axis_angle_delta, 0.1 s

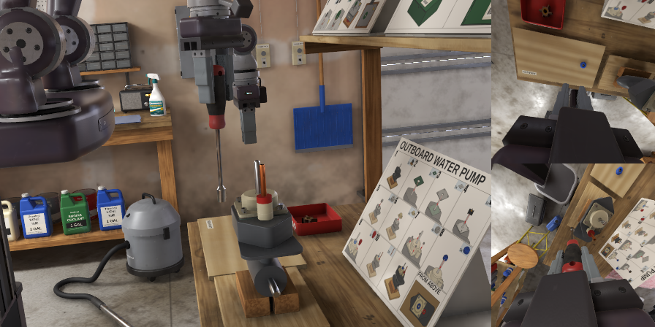R 340 -172 430, -1 -2 -100, 78 63 -2, 32. L 436 187 285, 1 0 -100, 0 -100 0, 19. Base. Camera 267 -1110 533, 12 97 -23, 99 -14 -7

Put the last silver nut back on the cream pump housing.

right position: 1.5 3.1 -0.3; rotation: 0.08 -0.01 1.00 8.5; gripper: 2.3
left position: 0.0 0.0 0.0; rotation: -0.94 0.35 -0.01 0.1
base: 0.0 0.0 0.0
